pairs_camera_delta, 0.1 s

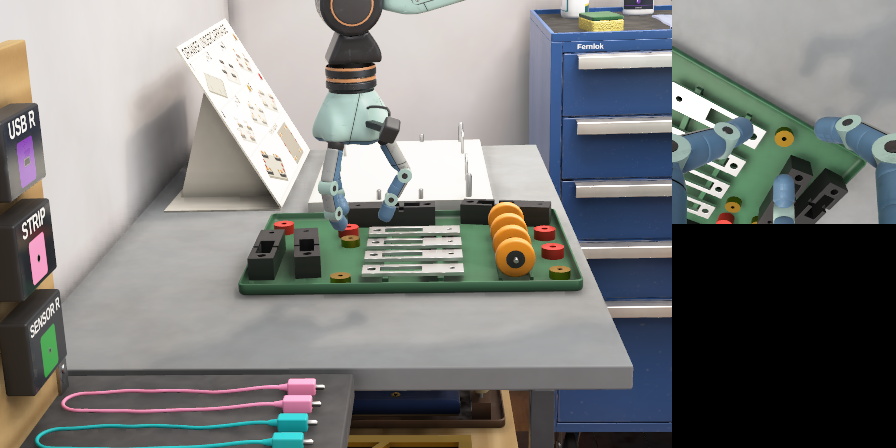R 24 -16 1362, 4 96 28, -100 3 5, 54, tips 0 -35 146, 30 17 147, -30 17 147. Base. Camera 1238, -4 -96 -28

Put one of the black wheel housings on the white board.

position x=-6 y=+12 z=+2 rotation rx=+0.1 ry=+1.3 rz=+0.9 grip=+1 thumb thumb_x=+0 thumb_y=+0 thumb_z=+0 index index_x=+1 index_y=+0 index_z=+0 middle middle_x=-1 middle_y=+0 middle_z=+0
